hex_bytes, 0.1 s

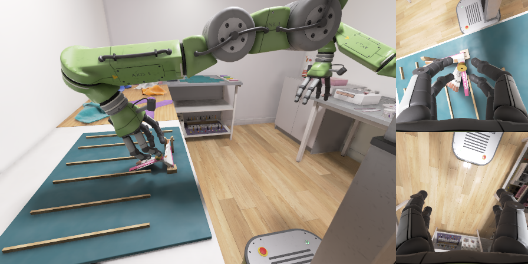R 499 199 760, 0 100 0, -89 0 -46, 126, tips 18 -74 147, 18 74 147, -18 74 147, -18 -74 147. L -121 270 444, 46 87 21, -4 25 -97, 32, tips 19 24 147, 18 -24 147, -18 -24 146, -18 23 147. Base. Camera 370, 1 44 90, 100 -2 0

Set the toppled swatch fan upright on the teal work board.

8008008008008008000008008008008008008008008008008008008007FE80880F81B86E88FBEB800800800800800800800800800800800800800800800
